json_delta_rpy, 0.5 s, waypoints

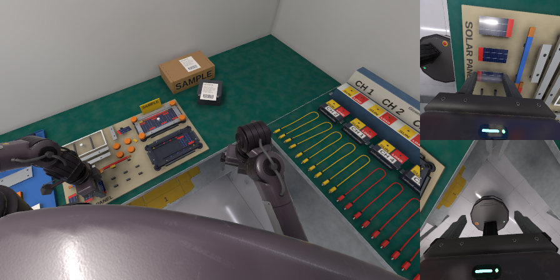R 374 -33 142, 0 0 -100, 0 -100 0, 110. L 240 472 29, 0 0 -100, 72 69 0, 58. Camera 120 18 722, 51 11 -85, 21 -98 0

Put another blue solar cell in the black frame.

{"right": {"position": {"x": -0.2, "y": 0.0, "z": 0.0}, "rotation": {"roll": 0.0, "pitch": 0.0, "yaw": -0.1}}, "left": {"position": {"x": 9.0, "y": -8.2, "z": 22.2}, "grip": 0.49}}
